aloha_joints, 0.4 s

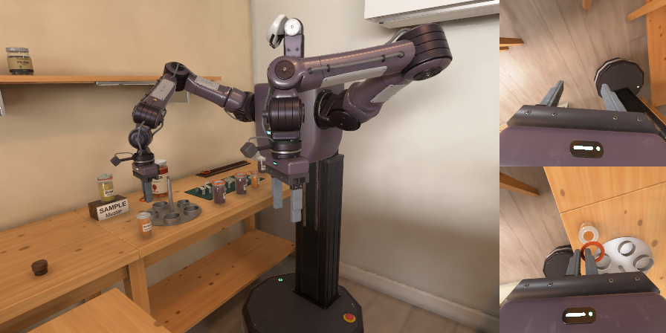R joints -55 141 39 98 -59 22 148, 513 -266 140, 0 0 -100, -8 -100 0, 8. L joints 138 53 -132 111 -79 24 118, 448 289 232, -1 0 -100, -38 -93 0, 73. Torso joints 618. Base. Camera 938 695 494, -66 -70 -25, -72 69 -3
[2.408, 0.927, -2.308, 1.940, -1.386, 0.424, 2.054, 0.66, -0.954, 2.464, 0.682, 1.718, -1.036, 0.389, 2.586, 0.07, 0.618, 0.000, 0.000, 0.000]

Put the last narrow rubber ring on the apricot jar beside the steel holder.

[2.410, 0.928, -2.307, 1.943, -1.387, 0.424, 2.056, 0.66, -0.952, 2.461, 0.682, 1.722, -1.036, 0.387, 2.586, 0.00, 0.618, 0.026, 0.002, 0.000]
